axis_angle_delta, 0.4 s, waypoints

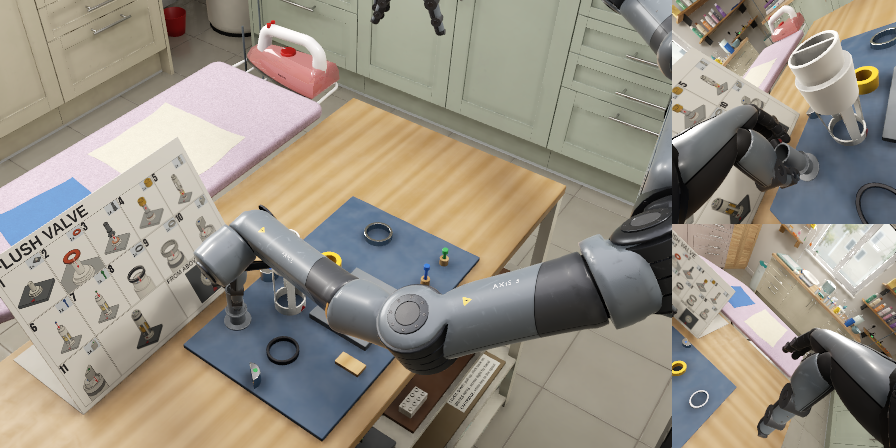R 586 -231 1302, 0 0 -100, 100 0 0, 96, tips 17 -13 122, 29 106 123, 6 107 125, -18 107 121. L 720 192 940, 0 0 -100, -67 74 0, 40, tips 16 -18 124, 26 -74 125, 6 -75 125, -13 -40 66. Base. Camera 143 916 1940, 34 -65 -68, -89 -45 0

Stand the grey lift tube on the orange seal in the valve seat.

right position: 0.0 0.0 0.0
left position: 0.0 0.0 -0.1; rotation: 0.81 -0.58 0.10 0.1; gripper: 2.9; thumb: 0.0 -0.6 0.0; index: -0.1 0.7 0.0; middle: 0.0 0.5 0.0; ring: 0.0 0.0 0.0
base: 0.0 0.0 0.0
